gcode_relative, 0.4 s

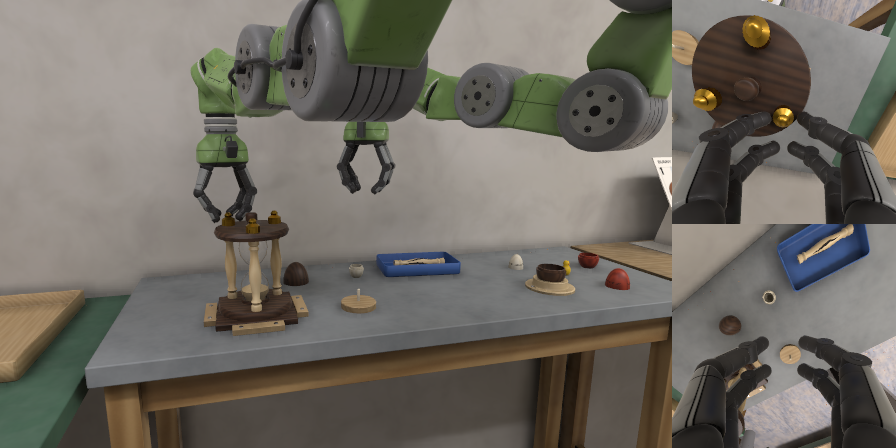R 592 -175 227, 0 1 -100, -82 -58 0, 32, tips 19 -24 146, 18 24 146, -18 24 146, -18 -23 146. L 666 116 191, 0 0 -100, 21 98 0, 28, tips 19 22 147, 18 -22 147, -18 -12 144, -18 12 143. Base. Camera -131 440 334, 79 -58 -20, -60 -80 -1

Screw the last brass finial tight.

T1 G91 G1 X0.0 Y0.0 Z0.0 A0.0 B0.0 C0.0 S32.3
T2 G91 G1 X-0.5 Y7.2 Z-2.2 A-0.2 B-0.3 C25.2 S24.0
T2 M100 (thumb) -1.0 -2.8 0.0
T2 M100 (index) 0.0 3.8 0.7
T2 M100 (middle) 0.0 -0.7 2.6
T2 M100 (ring) 0.0 2.4 2.6
